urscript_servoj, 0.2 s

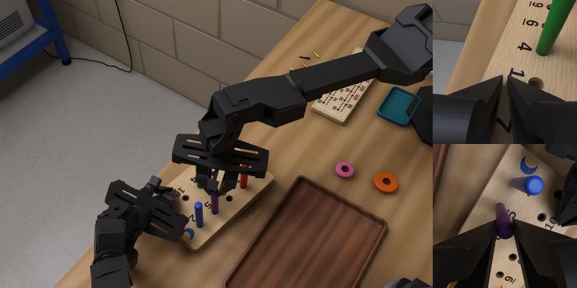R joints 58 46 42 0 85 122, 364 24 98, 5 10 -99, 90 44 9, 13. L joints 36 34 94 72 36 74, 451 50 30, 10 -76 -64, -99 -9 -5, 4. Camera 132 341 771, 34 -48 -81, -82 -58 -1
servoj([1.0161, 0.8067, 0.7382, 0.0087, 1.4852, 2.1288]) # right
rq_move(203) # right
servoj([0.6211, 0.5940, 1.6338, 1.2511, 0.6290, 1.2960]) # left
rq_move(240) # left

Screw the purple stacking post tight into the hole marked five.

servoj([1.0163, 0.7989, 0.7547, 0.0127, 1.4745, 2.5311]) # right
rq_move(244) # right
rq_move(239) # left
